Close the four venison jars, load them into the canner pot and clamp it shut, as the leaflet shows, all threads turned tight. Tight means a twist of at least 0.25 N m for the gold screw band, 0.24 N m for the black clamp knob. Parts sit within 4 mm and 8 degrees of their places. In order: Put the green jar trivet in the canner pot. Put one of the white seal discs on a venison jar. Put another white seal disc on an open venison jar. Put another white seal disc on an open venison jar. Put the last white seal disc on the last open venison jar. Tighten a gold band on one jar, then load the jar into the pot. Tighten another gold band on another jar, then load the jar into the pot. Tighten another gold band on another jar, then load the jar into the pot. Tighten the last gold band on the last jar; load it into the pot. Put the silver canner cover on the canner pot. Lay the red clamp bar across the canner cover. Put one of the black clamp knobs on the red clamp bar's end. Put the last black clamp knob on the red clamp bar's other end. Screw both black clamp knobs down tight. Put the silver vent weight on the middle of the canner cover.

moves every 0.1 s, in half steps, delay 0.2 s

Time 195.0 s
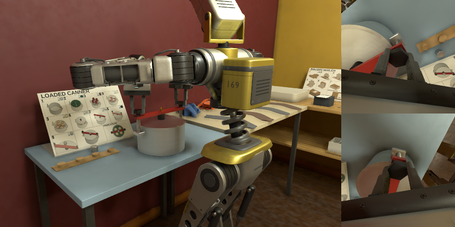C514 R514569568500600500583500444033e574514609 L466569523500600500403500524033e433521460

hold
L500502500500500500500
hold
R500502502500500500515 L500502500500500500515
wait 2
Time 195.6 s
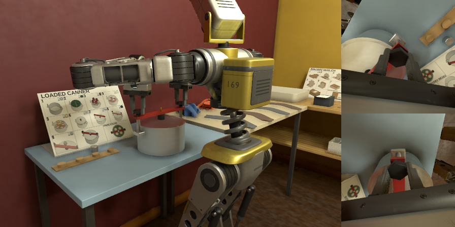C514 R514569568500600500581500441033e574514609 L466569523500600500404500529033e433521460

hold
R500500500500492500500 L500498500500490500500
R500500500500452500500 L500498502500450500500
R500500500500408500500 L500500502500408500500e498496498
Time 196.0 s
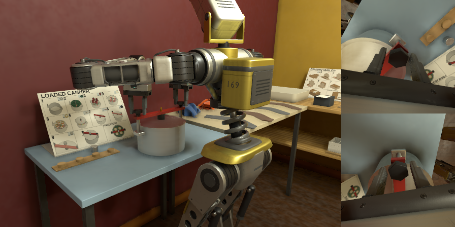C514 R514569568500600500581500441048e574514609 L467569523500600500404500528048e433522460

R500500500500390500500 L500500500500390500500
R500500500500386500500 L500500500500386500500
R500500500502386500500e500496500 L500500500500386500500
R500500500502386500500 L500500500500386500500
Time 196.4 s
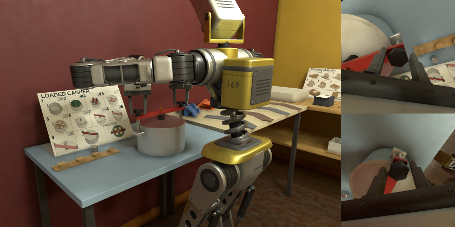C514 R514569568500600499600500505048e574515609 L466569523500600500408500461048e433521460

R500500498500386500500 L500500498500386500500
R500500500500386498500 L500500498500386500500
R500500500500386500500 L500500500500386500500e500496500
R500500500500386500500 L500502500498386500500
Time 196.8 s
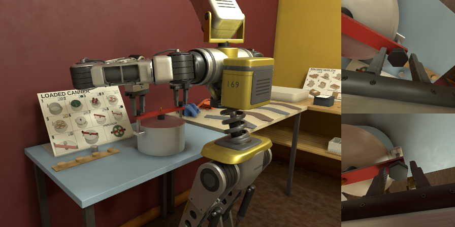C514 R514569568500600500560500580048e574515609 L466569523500600500471500404048e433522459

R500500500500386500500e502496500 L500500500498386500500
R500500500500386500500 L500500500500386500500
R500500500500386500500 L500500500500386500500
R500500500500386500500 L500500500500386500500
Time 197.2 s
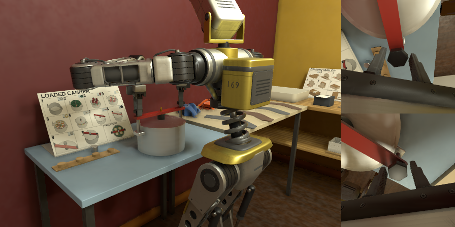C514 R514569568500600500467500594048e574515609 L466569523501600500563500422048e433522459

R500500500500386500500 L500500500500386500500e502498502
R500500500500386500500 L502500500500386500500
R500500500500386500500 L500500500500386500500
R500500500500386498500 L500502500498386500500e500500502
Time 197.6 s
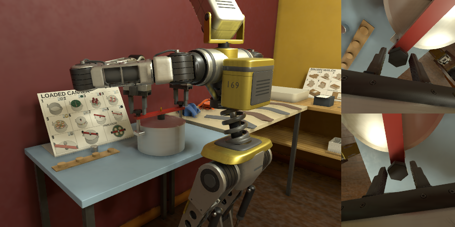C514 R514569568500600500411500545048e574515609 L466569523500600500599500488048e433522459

R500500500500386498500 L500500500500386500500
R500500500500386500500 L500500500500386500500
R500500500500386500500e500496500 L500500500500386500500
R500500500500386500500 L500500502500386500500
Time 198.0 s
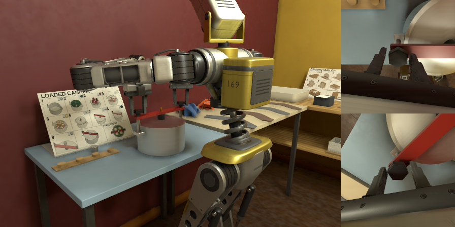C514 R514569568500600500408500461048e574516609 L467569523500600500573500568048e433523459

R500500500500386500500 L500500502500386500500
R500502500500394500460 L500500500500394500460
R500500500500434500460 L500500500500434500460e497496495
R500500500500476500464e498496498 L500500500500478500460
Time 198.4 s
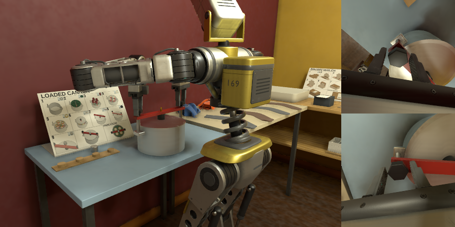C514 R514569568500600500470500405046e574516609 L467569523500600500496500600048e434523460

hold
L500500500500500500500
L500502498500500500460
L500502500500500500490
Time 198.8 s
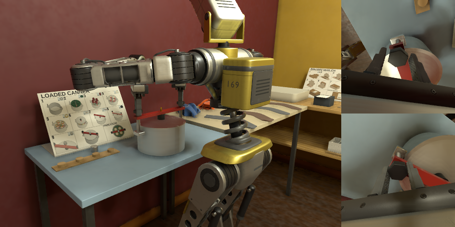C514 R514569568500600500490500401035e574515609 L467569523500600500477500597034e433522460

L500502500500500500490
R500500500500508500500 L500502500500508500490
R500500500500550500500 L500502500500548500500
R500500500500592500500 L500502500500592500500
R500500500500610500500 L500502500500612500500
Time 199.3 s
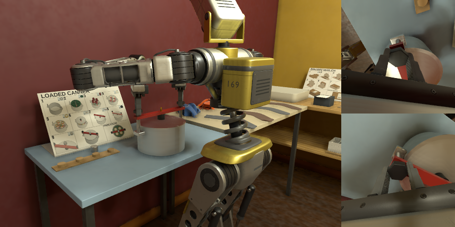C514 R514569568500600500473500404035e574515609 L467569523500600500492500600033e433522460

R500500500500614500500 L500502500500616500500
R500500500500614500500e500496500 L500502500500616500500
R500500500500614500500 L500502500500616500500
R500500500500614500500 L500502500500616500500
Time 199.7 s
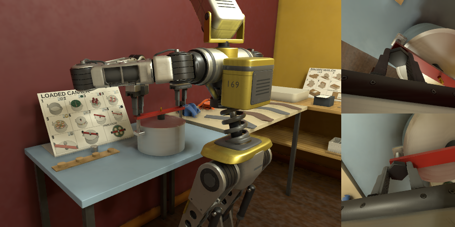C514 R514569568500600500415500447035e574515609 L467569523500600500562500579033e433523459

R500500500500614500500 L500502500500616500500e500496500
R500500500500614500500 L500502500500616500500
R500500500500614500500e500496500 L500502500500616500500
R500500500500614500500 L500502500500614500500
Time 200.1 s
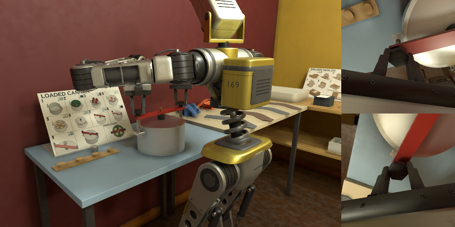C514 R514569568500600500405500531035e574515609 L466569523500600500600500503033e433522459

R500500500500614500500 L500502498500614500500
R500500500500614500500 L500502498500614500500
R498500500500616500500e502496498 L500502500500614500500e500496500
R498500500500616500500 L500502500500614500500
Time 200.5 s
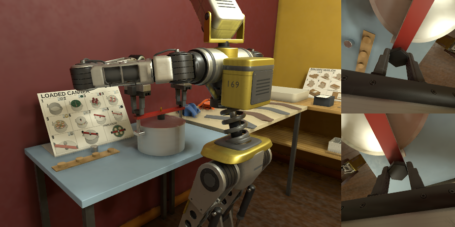C514 R515569568500600499473501596035e574515609 L466569523500600500558500419033e433522459

R498500500500614502500 L500502500500614500500
R498500500502614502500 L500502500500616500500
R498500502500614500500e500494500 L500502500500616500500e498494498
R498500502500614500500 L500502500500614500500
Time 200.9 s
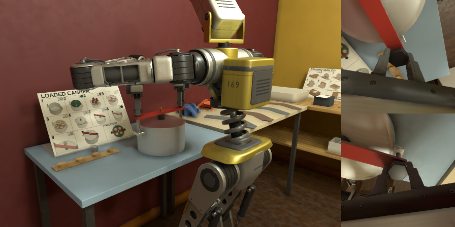C514 R515569568500600500547500588035e574515609 L466569523500600500486500401033e433522459

R498500502500614500500 L500502500500614500500
R500500502500614500500 L500502500500614500500
R500500502502616500500 L500502500500614500500
R500500502502616500500 L500502500500614500500
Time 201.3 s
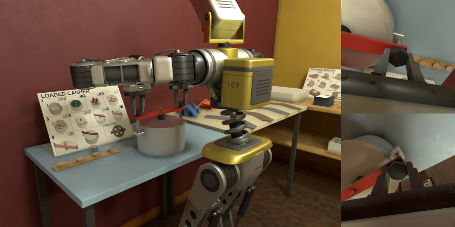C514 R514570568500600499598500521035e574514609 L466569523500600500415500448033e433521460

R500500502500606500500e500494500 L500502500500606500500e500496500
R500500502500566500500 L500502500500566500500
L500502500500524500500
hold
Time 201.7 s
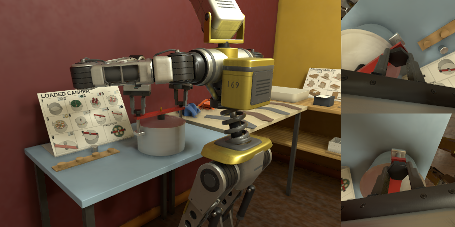C514 R514570568500600500583500444035e574514609 L466569523500600500403500524033e433521460

hold
R500500502502500500513 L500502500500498500515
hold
R500500500 L500500500
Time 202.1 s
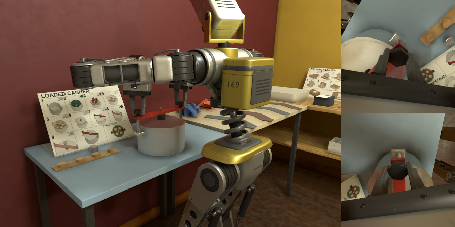C514 R514570568500600500580500441035e574514609 L466569523500600500404500529034e433521460

hold
R500500498500490500500 L500498500500492500500
R500500500500450500500 L500500500500452500500
R500500500498408500500 L500500500500408500500
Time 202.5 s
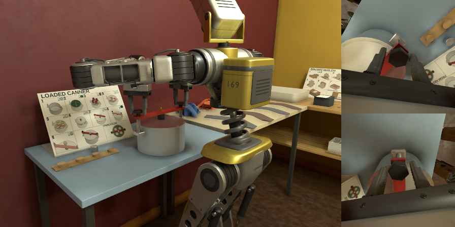C514 R514570568500600500581500441048e574514609 L467570523500600500404500528048e433521460

R500500500500390500500 L500500500500390500500
R500500500500388500500 L498500500500386500500e502496502
R500500500500386500500 L498500500500386500500
R500500500500386500500 L500500500500386500500
